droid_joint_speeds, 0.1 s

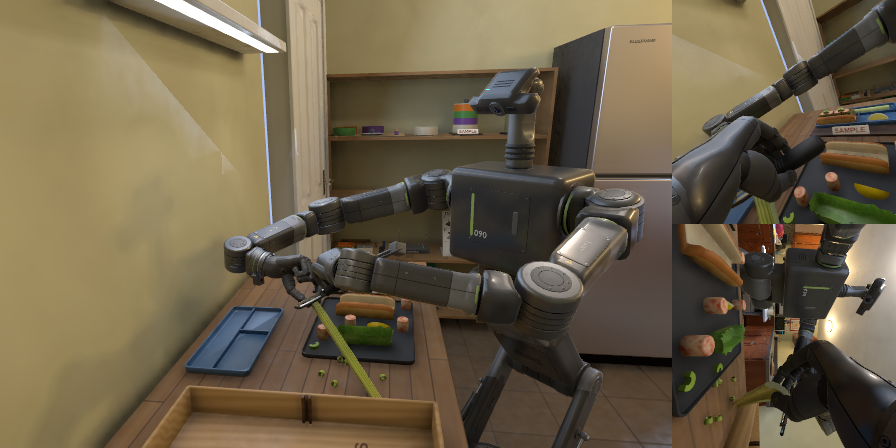R joints 76 40 -79 51 -25 108 24, 484 -195 997, 5 86 -51, -91 25 33, 7, tips 16 33 124, 23 56 125, 6 55 126, -10 43 56, -22 42 51. L joints 77 8 -74 66 133 -62 -52, 431 -160 1032, -38 -43 -82, 8 87 -49, 19, tips 15 -30 123, 22 -65 126, 4 -64 126, -11 -64 122, -24 -50 105. Torso joints 308. Base. Camera 967 535 1404, -58 -77 -26, -79 61 -2

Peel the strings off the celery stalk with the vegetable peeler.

[0.00, 0.00, 0.00, 0.00, 0.00, 0.00, 0.00, 1.00, -0.010, 0.001, 0.001, 0.000, 0.000, 0.000, 0.000, 0.000, 0.000, 0.000, 0.000, 0.000, 0.000, 0.000, 0.000, -0.27, 0.40, 0.05, 0.34, -0.07, -0.03, -0.14, 0.95, 0.000, 0.000, 0.000, 0.000, 0.000, 0.000, 0.000, 0.000, 0.000, 0.000, 0.000, 0.000, 0.000, 0.000, 0.000, 0.000, 0.000, 0.000, 0.00]
